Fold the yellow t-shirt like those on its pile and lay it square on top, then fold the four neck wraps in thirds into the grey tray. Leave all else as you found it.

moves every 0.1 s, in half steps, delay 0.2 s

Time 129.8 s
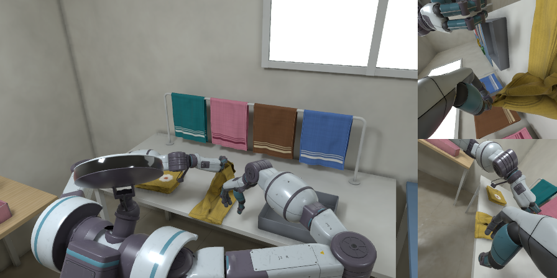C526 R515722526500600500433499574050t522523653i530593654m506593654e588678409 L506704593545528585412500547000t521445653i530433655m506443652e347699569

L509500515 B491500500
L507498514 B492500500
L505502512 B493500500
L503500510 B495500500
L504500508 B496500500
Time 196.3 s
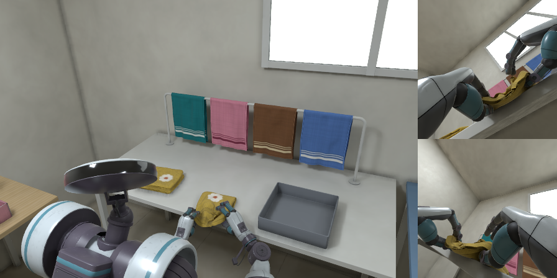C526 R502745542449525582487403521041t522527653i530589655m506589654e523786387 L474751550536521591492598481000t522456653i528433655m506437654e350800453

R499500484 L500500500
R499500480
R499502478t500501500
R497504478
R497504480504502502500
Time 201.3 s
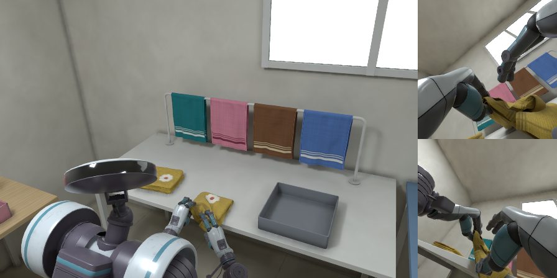C526 R484748527461516591494401514090t521503654i530614655m506613654e495794369 L469737550539525589490597477000t522456653i528433655m506437654e347798461

R503510488502504500500 L486512501
R505512490502504500500 L486514499502502500500
R505512490502504502500 L486514499502502500500
R505512490504506502500 L488516501e472492504
R502514492504506500500 L488518501500502498500e474492504
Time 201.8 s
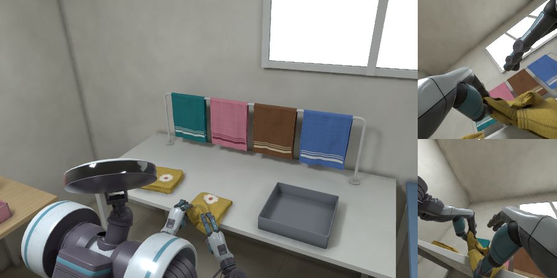C526 R485750524464514592495401513111t521492654i530624655m506624655e488795366 L466740550541524588490597479000t522456653i528433655m506437654e339797460

R502516494502506500500 L488518501502504498500e476494501
R504518494502506502500 L490520501e476494499
R504516494 L492520502502502500500
R504516494502504500500 L492522502
R504516494502506500500 L494520502500502500500
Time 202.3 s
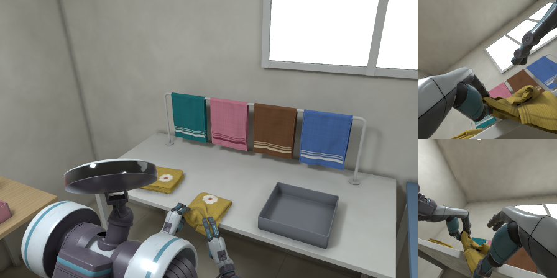C526 R487754522469511594497401510111t521492654i530624655m506624655e478796365 L462745550544522587490598481000t522456653i528433655m506437654e332795461

R502514496 L494516500
R502512498502502500500 L496512500
R502508500502502500500 L498510502502502500500
R502504500 L500506502
L500502500500500500500
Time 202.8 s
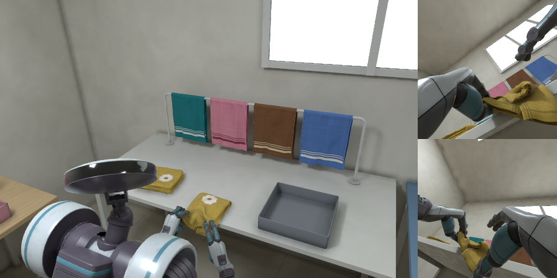C526 R488758521472509596497400508111t521492654i530624655m506624655e471796365 L461749550545521587490598481000t522456653i528433655m506437654e328793460

hold
hold
hold
hold
hold
R500502508500502500500t500498500i500501500m500502500
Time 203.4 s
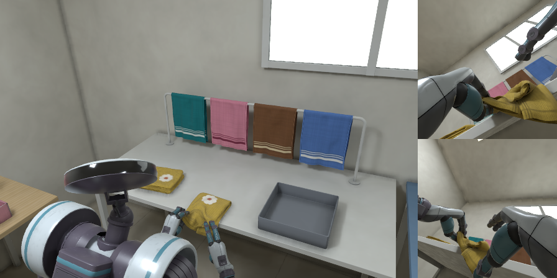C526 R488758521472509596497400508111t521492654i530624655m506624655e470796365 L461750550546521587490598482000t522456653i528433655m506437654e328793461

R499504516t500495498i500505499m500506500e499504514
R500506528500504500500t500494498i500505499m500506500e497508524
R500508536502506500500e488510531
R499508542502506502500
R497506544502506502500
R497506544500506500500
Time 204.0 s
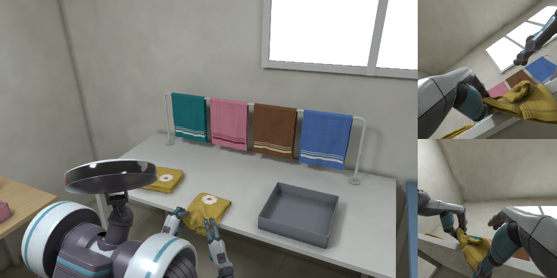C526 R488759525475508596497400508119t521487652i530629654m506629655e469798370 L461750550546521587490598482000t522456653i528433655m506437654e328793461

R495502544500504500500
R495502542
R493502544500502500500e506506538
R493502544e508504537
R493500544
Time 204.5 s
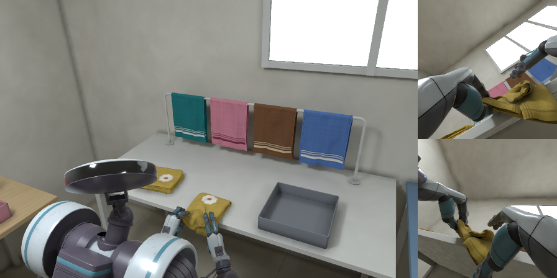C526 R487760538479507597499400507119t521486652i530629654m506630655e465800382 L461750550546521587490598482000t522456653i528433655m506437654e328793461

R490502541
R490500537
R492500530
R495500520
R497500510
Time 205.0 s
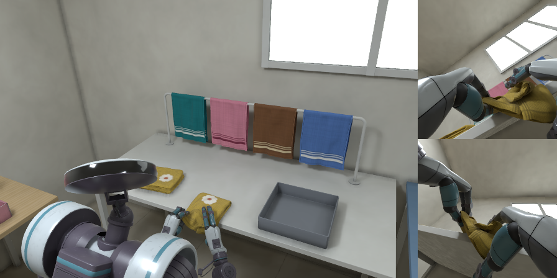C526 R485761550479507598499400507119t521486652i530629654m506630655e466801392 L461750550546521587490598482000t522456653i528433655m506437654e328793461

hold
hold
hold
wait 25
R498502498t500508502i500498501m500499500
R496502494t500511502i500494501m500495500
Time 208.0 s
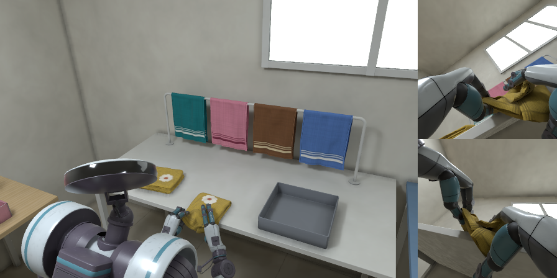C526 R484761553479507598499400507119t521486652i530629654m506630655e466801395 L461750550546521587490598482000t522456653i528433655m506437654e328793461

R495500490t500513501i500491500m500492500
R493500488t500512500i500491500m500490500
R493502486t500511500i500491500m500489500
R493500486t500510500i500490500m500489500e501500484
R495500488t500510500i500489500m500489500e503500486
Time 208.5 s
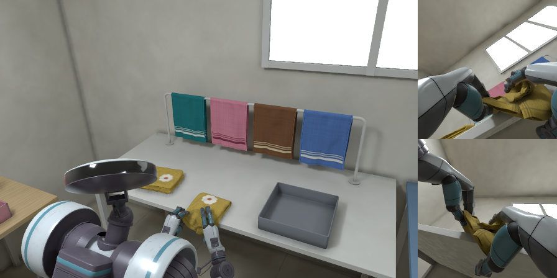C526 R483761550479507598499400507096t521502653i530618655m506620655e464801393 L461750550546521587490598482000t522456653i528433655m506437654e328793461

R495500490t500511500i500489500m500489500
R493500488t500511500i500490500m500489500
R493498488t500510500i500490500m500489500
R495494488t500508500i500489500m500489500
R495492490t500501500i500495500m500490500
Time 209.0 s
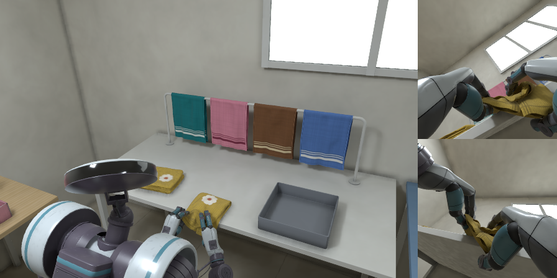C526 R481761547479507598499400507062t521519653i530601655m506602655e463801389 L461750550546521587490598482000t522456653i528433655m506437654e328793461

R495492490t500501500i500495500m500495500
R495490490t500502500i500497500m500497500
R495490490t500508499i500493499m500498499
R495492490t501518497i500487498m500493499
R496492492t502520496i500486497m500492498
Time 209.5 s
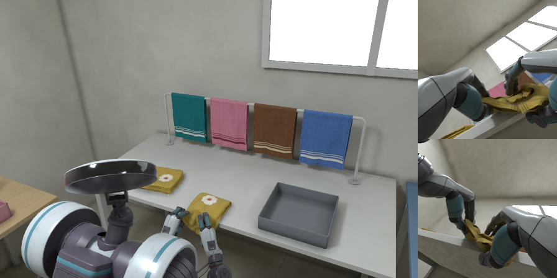C526 R480758544479507598499400507047t521524653i530591655m506591655e463801386 L461750550546521587490598482000t522456653i528433655m506437654e328793461

R496490494t501510498i500492499m500494499
R496490494t500501500m500496500
R498490494t499495502i500501501
R498490496t499495502i500502501
R498490496m500499501
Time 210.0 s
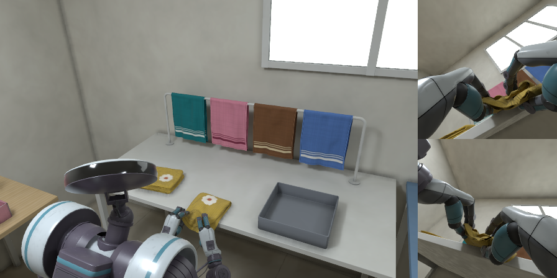C526 R479756542479507598499400507019t523540651i530578653m506583653e463801384 L461750550546521587490598482000t522456653i528433655m506437654e328793461

R498490496t500498501m500499501
R500488498t500498500
R500488498m500499500e514498497
R500488498
R500490498t500499501i500500501
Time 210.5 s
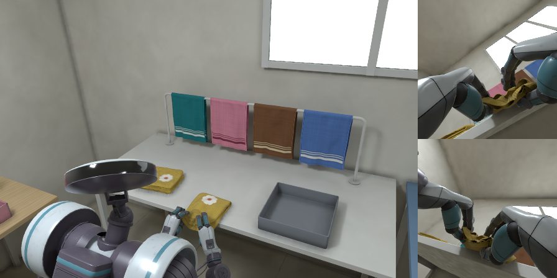C526 R479754541479507598499400507024t522536653i530579654m506581654e464801383 L461750550546521587490598482000t522456653i528433655m506437654e328793461

R500490498
R500490498
R500492500m500499500
Rt500501500i500499500
Rm500499500
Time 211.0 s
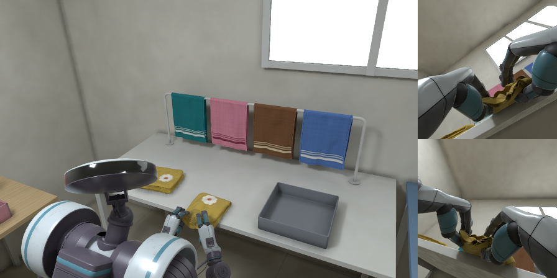C526 R479751540479507598499400507026t521534653i530580655m506581654e466800382 L461750550546521587490598482000t522456653i528433655m506437654e328793461

Rm500499500
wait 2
R504500498500498500500t500501500
R508500496498496500500
R512500495496492498500i500499500m500499500
R516498495496490498500
R520500493496490500500
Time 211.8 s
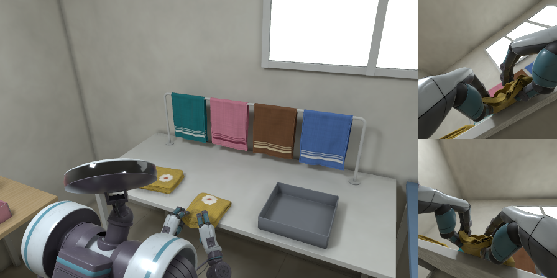C526 R479750540478508597499400507024t522535653i530579655m506579654e469800382 L461750550546521587490598482000t522456653i528433655m506437654e328793461

R520500493496490500500t500501500
R520500493496488498500
R520498493496488498500
R520500493496490498500i500499500m500499500e556488493
R520500493496490498500e554488495
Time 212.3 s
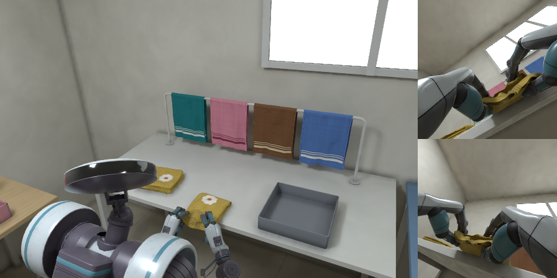C526 R483750539470511595497401511022t522536653i530578655m506579654e483799380 L461750550546521587490598482000t522456653i528433655m506437654e328793461

R520500493496488500500e552488497
R520500493496488500500t500501500e548486499
R520500493496490498500e546486499
R518498493496490498500e542486499
R514498495498492500500i500499500m500499500e532490500
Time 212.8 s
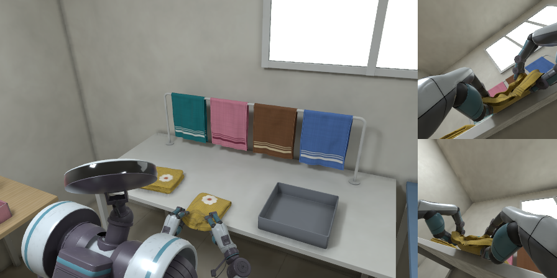C526 R488750536460515590494401514021t522536653i530577655m506578654e497795379 L461750550546521586490598482000t522456653i528433655m506437654e328793461

R510500497498494500500e520492501
Re510496501
Rt500501500
hold
hold
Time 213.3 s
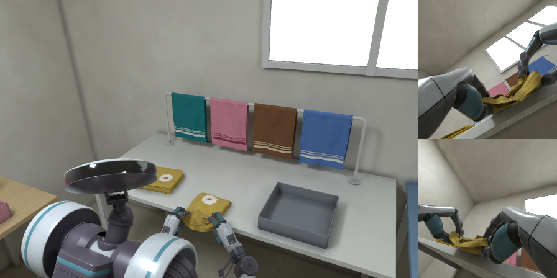C526 R492750535453518587492402516019t522537653i530576655m506577654e505793379 L461750550546521587490598482000t522456653i528433655m506437654e328793461

Rm500499500
Ri500499500
hold
Rt499501500
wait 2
Rt500501500m500499500
Ri500499500
hold
Rt500501500
hold
Ri500499500m500499500
hold
Rt500501500
hold
Ri500499500
hold
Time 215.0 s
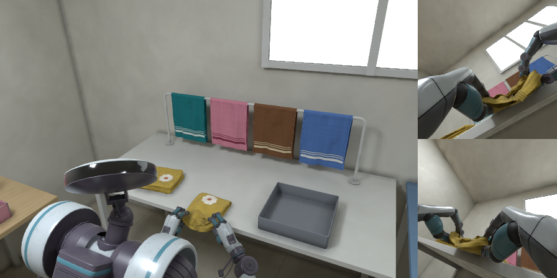C526 R492751535454518587492402516014t521540654i530573655m506574654e505793379 L461750550546521587490598482000t522456653i528433655m506437654e328793461

Rt500501499m500499500
hold
R500498502498500498500t500500499i500501500m500501500
R498496504492500496500t500495500i500507500m500507500
R496494504485498491500t500489501i500513500m500513501
R496492506479498489500t500489501i500513500m500513501
R496490506477498487500m500508500
R496490508477498487500e642408496
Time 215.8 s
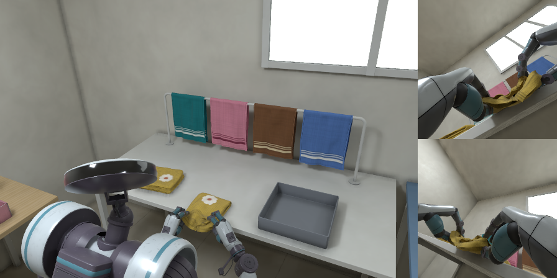C526 R491750536454524585488403521024t522535653i530580655m506580654e513789378 L461750550546521587490598482000t522456653i528433655m506437654e328793461

R496492508475498486500e652386507
R494492508475498484500e651370519
R494492506477498487500e633368528
R498492504483498491500e604378528
R502494500488498493500e567412520
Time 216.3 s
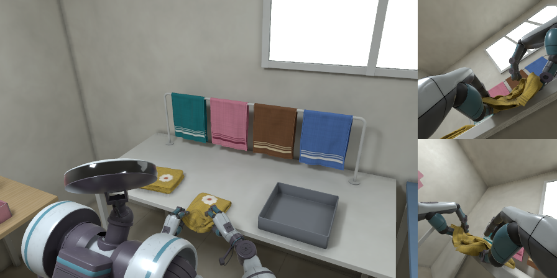C526 R490749538457548576476413542039t521528654i530588655m506588654e550764379 L461750550545521587490598482000t522456653i528433655m506437654e328793461

hold
hold
hold
hold
hold
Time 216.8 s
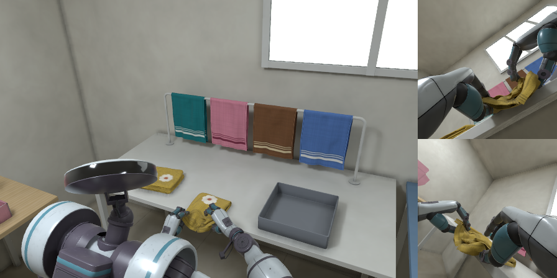C526 R490749538459557571471418549040t521528654i530588655m506588654e565746383 L461750550546521587490598482000t522456653i528433655m506437654e328793461

hold
R500502500t500505500i500497500m500498500
R502504498t500507500i500494500m500495500
R502504498t500507500i500494500
R502504496t500506500i500494500m500495500
Rt500505500i500494500m500495500
R500504498t500505500i500494500m500495500
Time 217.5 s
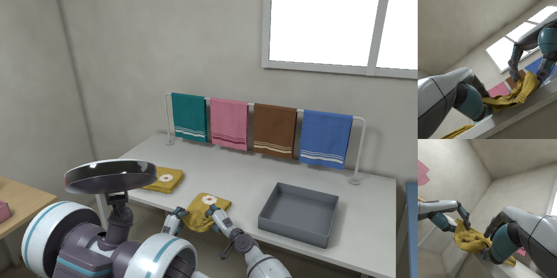C526 R490749537459557571471418549028t522535654i530582655m506584654e564747383 L461750550546521587490598482000t522456653i528433655m506437654e328793461

R502504498t500505500i500494500m500495500
R502504496t500506500i500494500m500495500
R500504496t500506500i500494500m500495500
R500504496t500506500i500493500m500495500
R502504498t500506499i500493499m500495500
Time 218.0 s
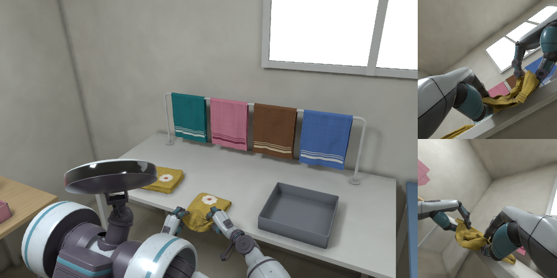C526 R491750537459557571471418549013t522542654i530574655m506577655e563748381 L461750550546521586490598482000t522456653i528433655m506437654e328793461

R502504498t500507499i500492499m500495500
R502502498t500504499i500492499m500494500
R502502498t500503499i500497499m500494499
Rm500493499
Rm500493499
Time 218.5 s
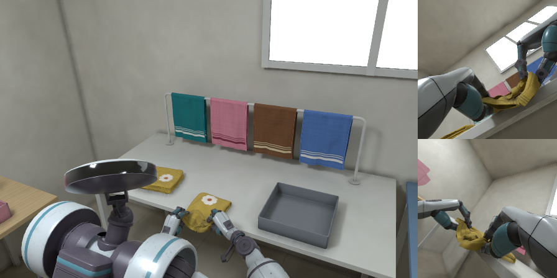C526 R491751536459557571471418549004t522544655i530568656m506569655e561750380 L461750550546521587490598482000t522456653i528433655m506437654e328793461

Rm500493499
R500500498t500511497i500492498m500497498
Rt501521493i499486495m500495496
Rt502530489i499480492m501492495
Rt503532488i499480492m501490495
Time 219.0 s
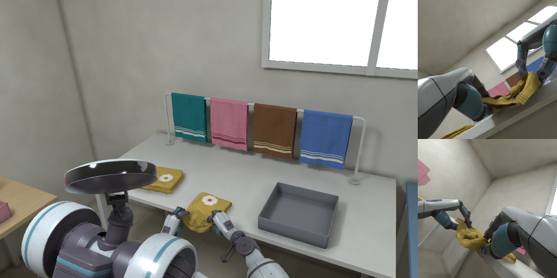C526 R491751536459557571471418549003t522543655i530568656m506565656e561750380 L461750550546521587490598482000t522456653i528433655m506437654e328793461

Ri499480492
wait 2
R500494502498500500500 L500494502498500500500
R500486502496500502500 L502486502496500502500
R502478504496500504500 L502478504494500504500
R504474504494500504500 L502472504492500504500
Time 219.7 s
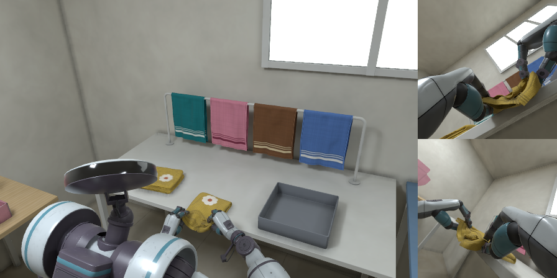C526 R491751536459558571471418550002t521544654i528566655m506566655e562749380 L461750550546521586490598481000t522456653i528433655m506437654e328793461

R504466506492500504500 L504466506490500505500
R506462508492500504500 L504462506488500507500
R506464508492500504500 L504462508488500505500
R504466506492500504500 L504464508490500505500
R506466508492500506500 L504468508490500505500
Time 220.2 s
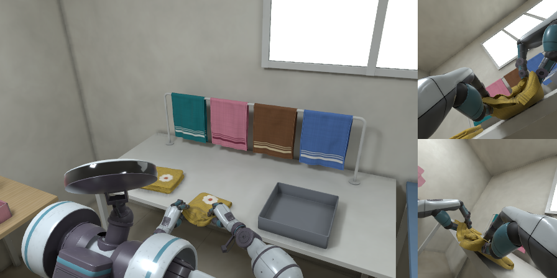C526 R492742538457561567474421555002t521544654i528566655m506566655e573731386 L462741552544532584486595472000t522456653i528433655m506438654e332795463

R505466510492500506500 L506466508488500505500
R507466510492500504500 L505464510488500505500
R507462512492500504500 L507462512488500507500
R509460515490500505500 L507460514488500507500e528484572
R511458517490500505500 L509458519488500507500e534482574
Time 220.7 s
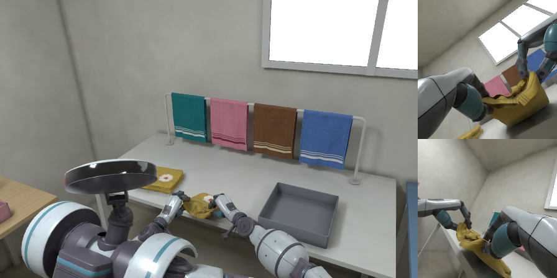C526 R493734540454563563477424561002t521544654i528566655m506566655e581710392 L463733554542541581482591463000t522456653i528433655m506438654e338794475

R513458519492500504500 L511456521488500507500e542484573
R513458523492500504500 L513456523488500507500
R515458525490500503500 L513456525488500507500
R515458525490500503500 L513458525486500507500
R513458525490500505500 L513458525486500505500
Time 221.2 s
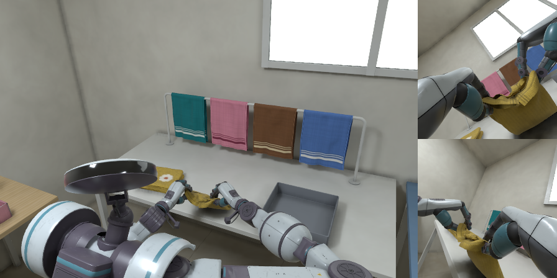C526 R496722545451567556481429567002t521544654i528566655m506566655e584693399 L466721560539554575475584453000t522456653i528433655m506438654e348790494

R515460525490500505500 L513458525488500505500e552470565
R515460525492500504500 L513458525488500507500
R513460525492500504500 L513458525488500507500
R513460525494500504500 L515458523490500505500
R515460523494502502500 L513458523492500504500
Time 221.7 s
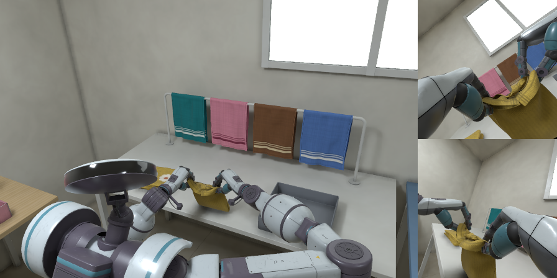C526 R500712552448569550483434573002t521544654i528566655m506566655e584680405 L469711566536564568470577443000t522456653i528433655m506438654e363783511

R515460523494502502500 L513460523492500504500
R513460525494500502500 L511460525492500504500
R513464525494500504500 L513460525492500504500e537460544
R513464523 L515462525492500504500e536458542
R513466521496500502500 L513466523494500504500e534464534
